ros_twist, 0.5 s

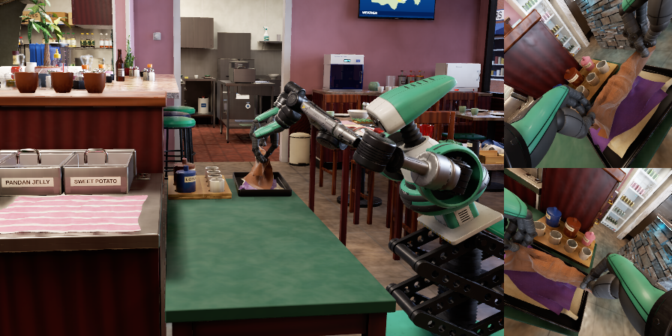R 644 -215 141, 6 12 -99, 100 -8 5, 0, tips 11 54 121, 20 43 123, 3 64 125, -12 49 121, -27 50 109. L 667 -41 116, 3 -8 -100, -92 40 -6, 0, tips 22 -46 118, 21 -62 123, 6 -42 123, -13 -47 121, -28 -49 109. Base. Camera 963 1824 432, -13 -97 -18, -99 13 2

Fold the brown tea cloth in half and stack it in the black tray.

right_twist: {linear: {x: 0.035, y: 0.002, z: -0.005}, angular: {x: 0.00, y: 0.00, z: 0.00}}
right_gripper: {position: 0.000}
right_thumb: {thumb_x: 0.000, thumb_y: 0.000, thumb_z: 0.000}
right_index: {index_x: 0.000, index_y: 0.000, index_z: 0.000}
right_middle: {middle_x: 0.000, middle_y: 0.000, middle_z: 0.000}
right_ring: {ring_x: 0.000, ring_y: 0.000, ring_z: 0.000}
right_little: {little_x: 0.000, little_y: 0.000, little_z: 0.000}
left_twist: {linear: {x: 0.047, y: 0.000, z: -0.003}, angular: {x: 0.00, y: 0.00, z: 0.00}}
left_gripper: {position: 0.000}
left_thumb: {thumb_x: 0.000, thumb_y: 0.000, thumb_z: 0.000}
left_index: {index_x: 0.000, index_y: 0.000, index_z: 0.000}
left_middle: {middle_x: 0.000, middle_y: 0.000, middle_z: 0.000}
left_ring: {ring_x: 0.000, ring_y: 0.000, ring_z: 0.000}
left_little: {little_x: 0.000, little_y: 0.000, little_z: 0.000}
cmd_vel: {linear: {x: 0.000, y: 0.000}, angular: {z: 0.000}}
